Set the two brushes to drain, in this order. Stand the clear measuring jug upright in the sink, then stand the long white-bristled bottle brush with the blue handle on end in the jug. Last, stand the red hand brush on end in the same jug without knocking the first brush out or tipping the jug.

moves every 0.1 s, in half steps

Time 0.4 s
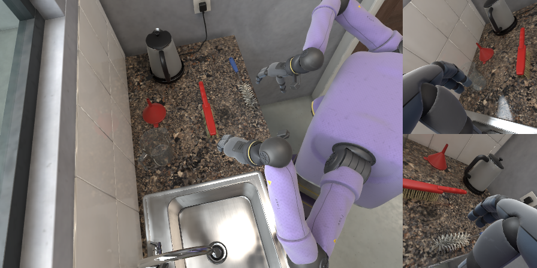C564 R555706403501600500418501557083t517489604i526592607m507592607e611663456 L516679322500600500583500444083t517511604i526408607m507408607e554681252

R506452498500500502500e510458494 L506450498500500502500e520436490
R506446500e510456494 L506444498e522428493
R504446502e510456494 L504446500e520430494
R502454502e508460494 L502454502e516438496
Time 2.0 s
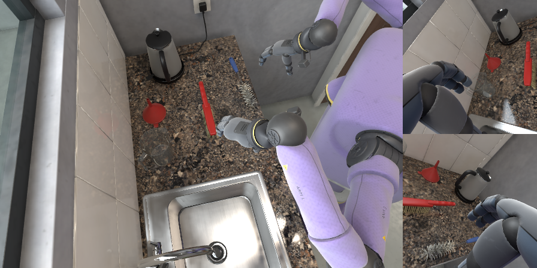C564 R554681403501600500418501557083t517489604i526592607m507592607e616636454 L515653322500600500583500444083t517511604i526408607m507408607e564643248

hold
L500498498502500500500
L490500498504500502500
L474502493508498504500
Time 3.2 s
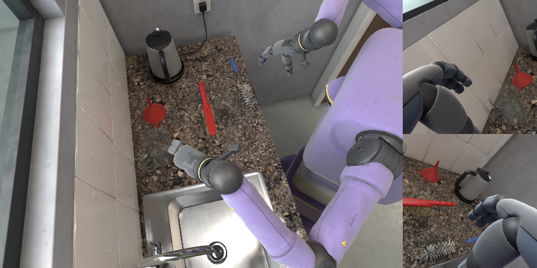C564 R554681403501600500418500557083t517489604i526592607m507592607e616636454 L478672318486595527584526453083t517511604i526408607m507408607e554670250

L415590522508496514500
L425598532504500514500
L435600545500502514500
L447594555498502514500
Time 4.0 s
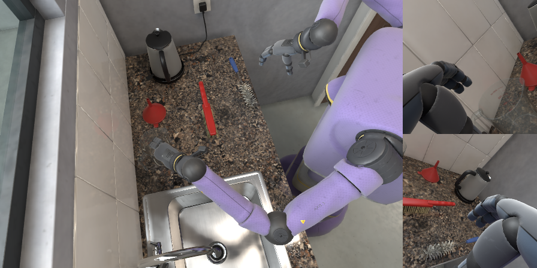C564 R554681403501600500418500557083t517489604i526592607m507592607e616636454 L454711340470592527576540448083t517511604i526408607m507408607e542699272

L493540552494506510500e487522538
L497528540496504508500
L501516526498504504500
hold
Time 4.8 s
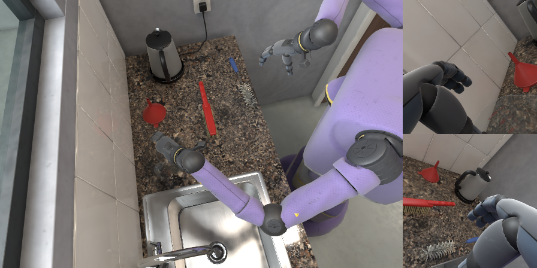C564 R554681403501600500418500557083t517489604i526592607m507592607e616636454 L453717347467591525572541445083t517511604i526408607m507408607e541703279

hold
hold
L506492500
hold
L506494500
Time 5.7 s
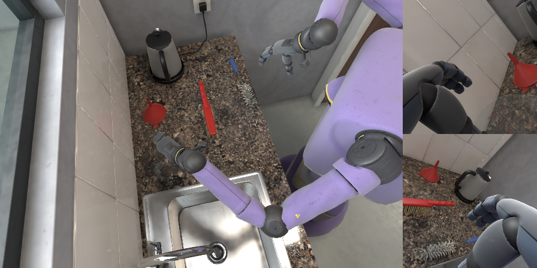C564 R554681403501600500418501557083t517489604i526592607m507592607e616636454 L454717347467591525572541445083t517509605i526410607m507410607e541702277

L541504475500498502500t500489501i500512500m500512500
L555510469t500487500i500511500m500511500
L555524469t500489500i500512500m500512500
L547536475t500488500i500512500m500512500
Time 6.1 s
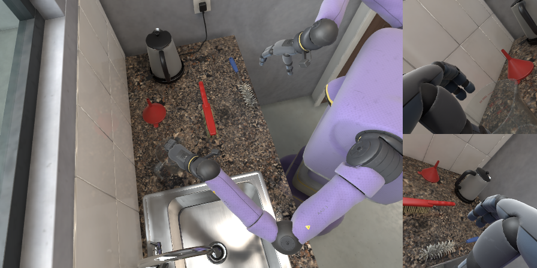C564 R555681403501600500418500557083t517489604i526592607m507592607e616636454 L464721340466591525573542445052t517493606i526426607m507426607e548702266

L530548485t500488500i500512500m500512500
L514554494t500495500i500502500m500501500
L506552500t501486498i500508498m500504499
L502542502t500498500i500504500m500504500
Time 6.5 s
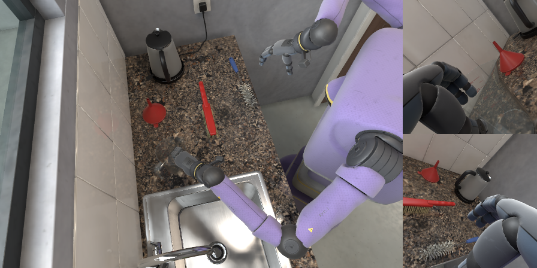C564 R554681403501600500418501557083t517489604i526592607m507592607e616636454 L467732339467591525573542445031t517481605i526435606m507435606e552705264

L502528502t500499500i500503500m500502500
L502516502t501489498i500511498m500506499
L504504500t500501500i500501500m500501500
L504498500
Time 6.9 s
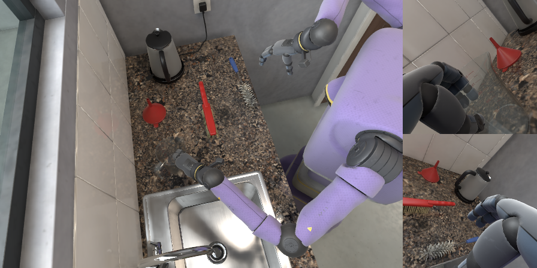C564 R554681403501600500418501557083t517489604i526592607m507592607e616636454 L467736339467591525573542445023t517478605i526439606m507439606e552707265

hold
hold
Lt500496500i500505500m500505500
Lt500496500i500505500m500505500
Lt500496500i500505500m500505500
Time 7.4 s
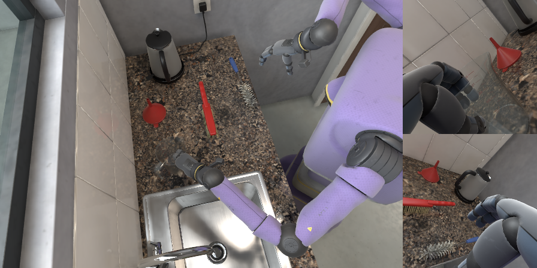C564 R555681403501600500418500557083t517489604i526592607m507592607e616636454 L466736339467591525573542445021t517479605i526442606m507442606e552707265

Lt500497500i500505500m500505500
Lt500497500i500505500m500505500
Lt500497500i500505500m500505500
Lt499497500i500505500m500505500
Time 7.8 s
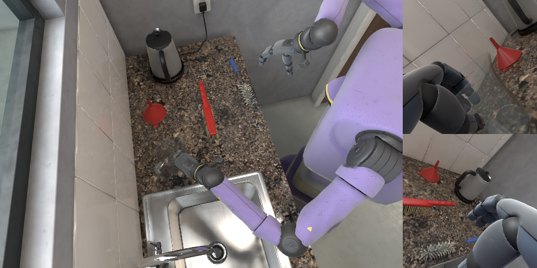C564 R555681403501600500418500557083t517489604i526592607m507592607e616636454 L466736339467591525573542445012t517476605i526448606m507448606e552707265

Lt499496500i500505500m500505500
Lt500496500i500505500m500505500
Lt500496500i500505500m500505500
Lt500496500i500504500m500499500
Lt500495499i500503498m500502499
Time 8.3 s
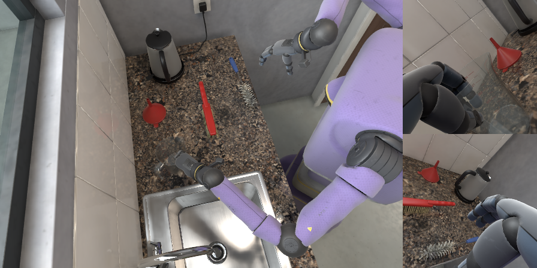C564 R555681403501600500418500557083t517489604i526592607m507592607e616636454 L466736339467591525573542445003t517472606i526453607m507453607e552707265

Lt502484494i500511494m500506497
Lt503473487i500518489m500510495
Lt504471485i500520487m500511494
Lt504471485i500521487m500512494
Lt504472486
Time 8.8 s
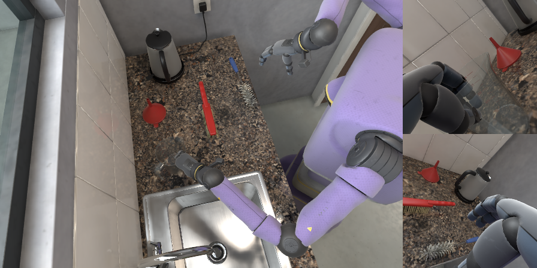C564 R554681403501600500418500557083t517489604i526592607m507592607e616636454 L466736339467591525573542445000t517468605i526454606m507454606e552707265

hold
Lm500512494
L504494500
L504486500
L504474500
L502456500t504474487i500519488m500511494
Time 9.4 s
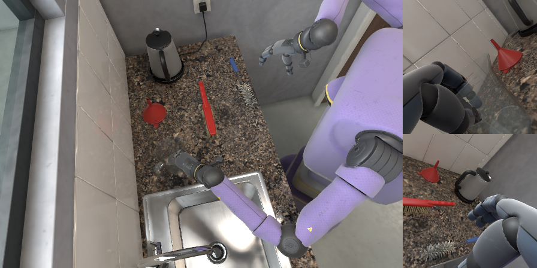C564 R554681403501600500418501557083t517489604i526592607m507592607e616636454 L467733339467591525573541445000t517468605i526454606m507454606e552706264

L502444500t503480492i500515492m500509496
L504452500t503477490i500517490m500510495
L504466500t504474487i500519488m500511494
L504482500t504472485i500521486m500512493
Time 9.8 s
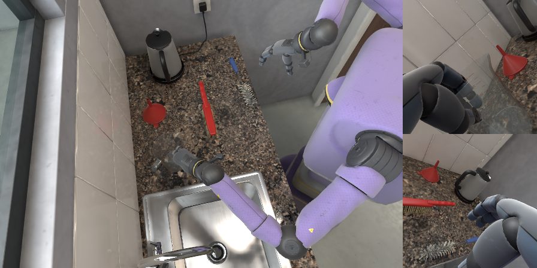C564 R555681403501600500418500557083t517489604i526592607m507592607e616636454 L466725339467591525573541445000t517469605i526454606m507454606e551702263

hold
hold
L510496490
L519496478
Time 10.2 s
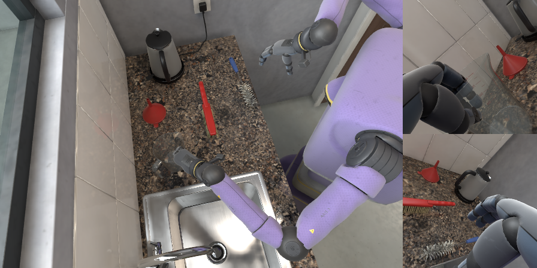C564 R554681403501600500418501557083t517489604i526592607m507592607e616636454 L468725338467591525573541445000t517468605i526454606m507454606e551701262

L529496461
L539498447e529440443
L539498447e527428445
L533498459e523444461
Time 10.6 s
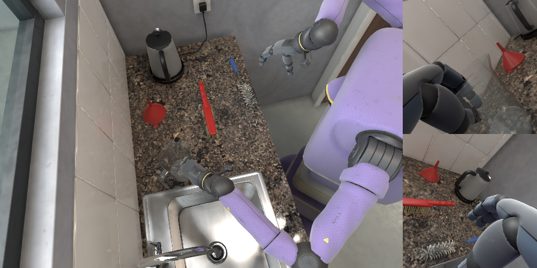C564 R555681403501600500418500557083t517489604i526592607m507592607e616636454 L474725328466591525572542445000t517468605i526454606m507454606e557690251

L529498469e525474473
L529496469e530502479
L529498467e536520481
L533498457e548540483
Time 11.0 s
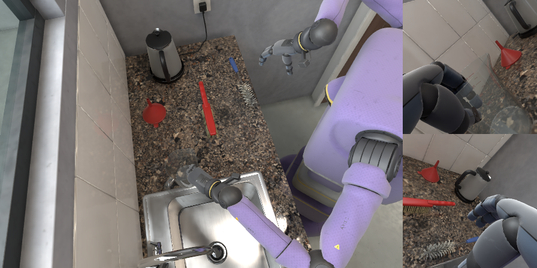C564 R554681404501600500418501557083t517489604i526592607m507592607e616636454 L479726322467591525573541445000t517468605i526454606m507454606e564689246

L545496439e575554478
L560498419e593546474
L566498409e601528472
L566500409e597516478
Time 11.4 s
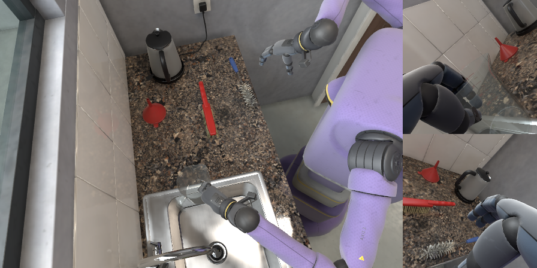C564 R555681403501600500418501557083t517489604i526592607m507592607e616636454 L492726303467591525572542445000t517468605i526454606m507454606e583699240

L562506413e592520488
L556518425e584540506
L543540443e564544515
L529564459
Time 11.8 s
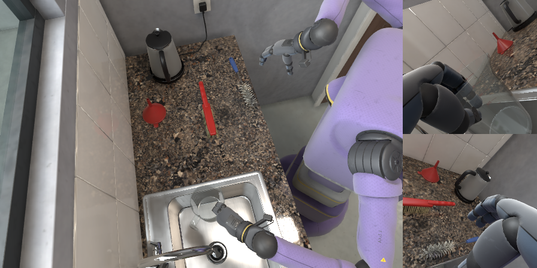C564 R555681403501600500418500557083t517489604i526592607m507592607e616636454 L502733289467591525572542445000t517468605i526454606m507454606e601706240

L517586476
L508600486
L506604492
L506600494
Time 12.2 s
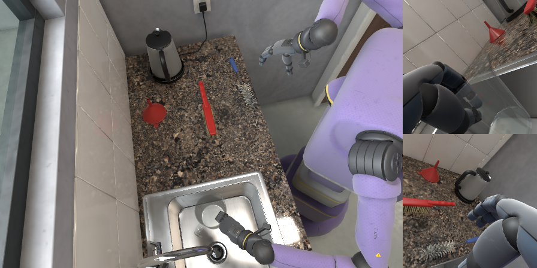C564 R554681403501600500418501557083t517489604i526592607m507592607e616636454 L503755285467591525572542445000t517468604i526454606m507454606e605714246

L506594496
L504582496
L504566498
L504550500
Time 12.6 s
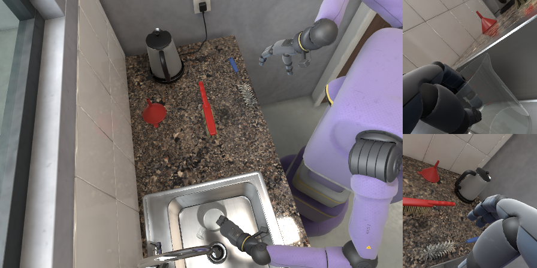C564 R554681403501600500418500557083t517489604i526592607m507592607e616636454 L503772285467591525572542445000t517468604i526454606m507454606e605724254

L504530502
L504516500500502500500
hold
hold
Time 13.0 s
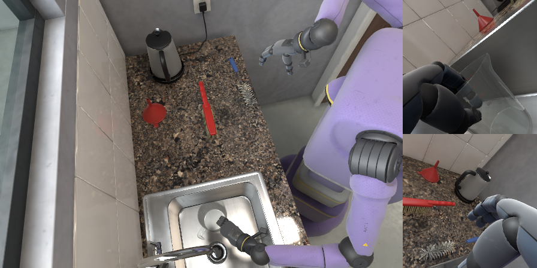C564 R554681403501600500418500557083t517489604i526592607m507592607e616636454 L504776285467591526572542444000t517468604i526454606m507454606e604727257

hold
hold
hold
L502500500t504473487i500522486m500513493
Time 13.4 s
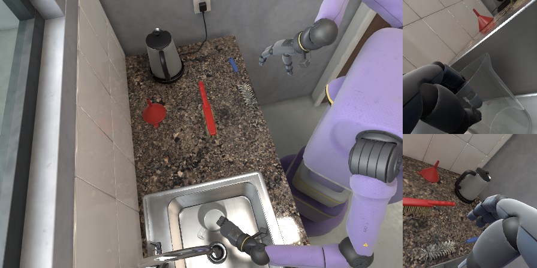C564 R555681403501600500418500557083t517489604i526592607m507592607e616636454 L504776285467591525572542444000t517468605i526454606m507454606e604727257

L502504500
L502506502
L502506502500498502500
L502508502
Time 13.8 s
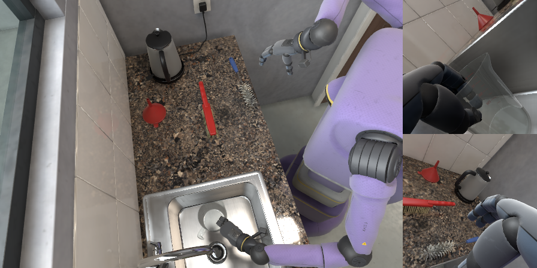C564 R554681403501600500418500557083t517489604i526592607m507592607e616636454 L503778285466591525572542445000t517469605i526455606m507455606e604728258

L504508500
L502496500
L504496500
hold
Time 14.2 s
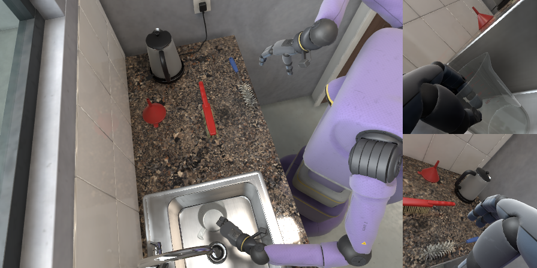C564 R554681403501600500418500557083t517489604i526592607m507592607e616636454 L503778285466591525572542445000t517469605i526455606m507455606e603728258

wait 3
Lt504473487i500520487m500512494
L502496500500500500500t502486495i500510494m500506497
Lt500501500i500499500m500499500
Lt500502500i500498500m500498500
L504498500500500500500t500504500i500496500m500496500
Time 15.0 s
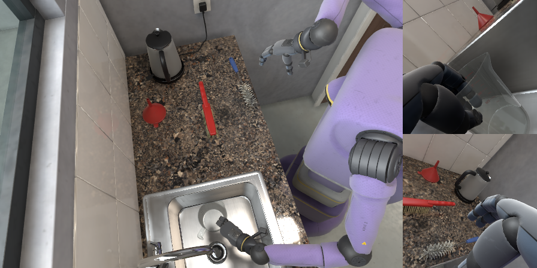C564 R555681403501600500418500557083t517489604i526592607m507592607e616636454 L503778285466591525572542445003t517471605i526452607m507452607e604728258

Lt500508500i500490499m500490499
Lt500509500i500489499m500490499
Lt500504500i500494500m500494500
hold
Lt500498501
hold
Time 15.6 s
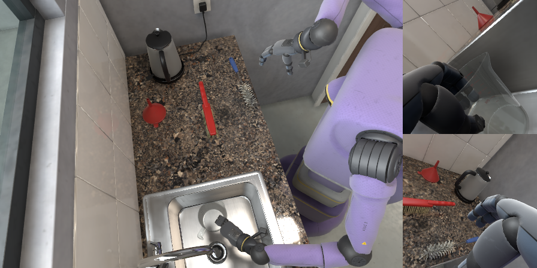C564 R555681403501600500418500557083t517489604i526592607m507592607e616636454 L504779285467591525572542445020t516478606i526442606m507442606e604728258

Lt500499500
hold
Lt500501500i500499500m500499500
L502490500t500513500i500487500m500487500
L502480500t500525500i500475500m500480501
L504464500t501525500i500473500m500474500
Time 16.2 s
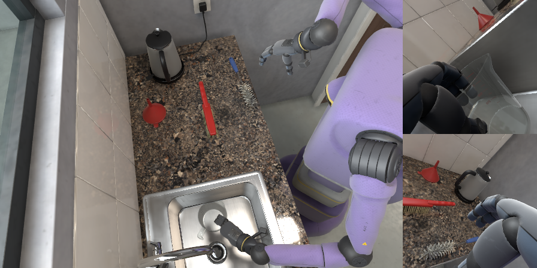C564 R554681403501600500418500557083t517489604i526592607m507592607e616636454 L504777284467591525572542445042t516488606i526431607m507431607e604727257

L506444500t500518500
L508432506500498500500t500509499i500491499m500491499
L510428520502496498500t500504499
L515436544504494494500
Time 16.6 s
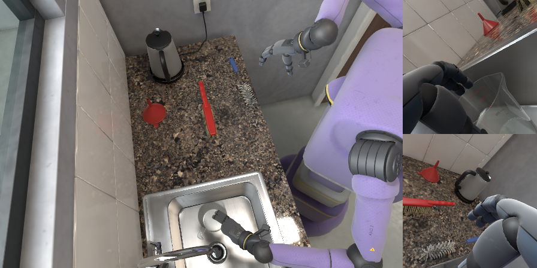C564 R555681403501600500418500557083t517489604i526592607m507592607e616636454 L505764286467591525574541446078t517506606i526413606m507413606e606721251

L518446570506492492500
L522456589506490490500
L522462599508488488500
L522464601508486488500
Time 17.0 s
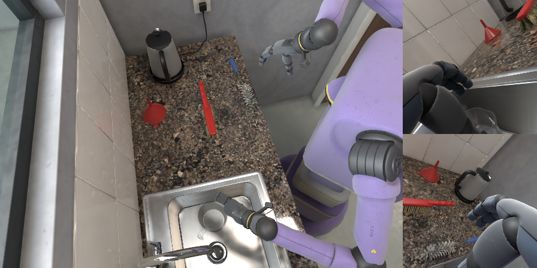C564 R555681403501600500418500557083t517489604i526592607m507592607e616636454 L509755304472592526580538453079t517507605i526413606m507413606e607721251

L522466601508486486500
L524470601508486486500
L524476603508484486500e486566590
L524480605508484484500e484562600
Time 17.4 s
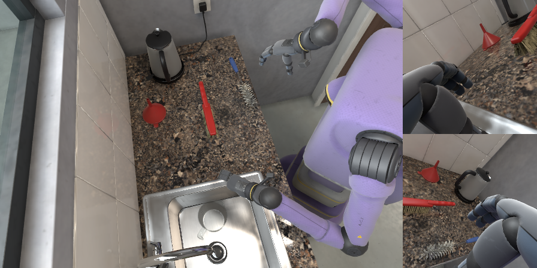C564 R555681403501600500418500557083t517489604i526592607m507592607e616636454 L514750326479593529588531465079t517507605i526413606m507413606e605736268

L524484605510484482500
L524486605510482482500
L526486605510482482500e476530589
L526486605510482484500e461516563
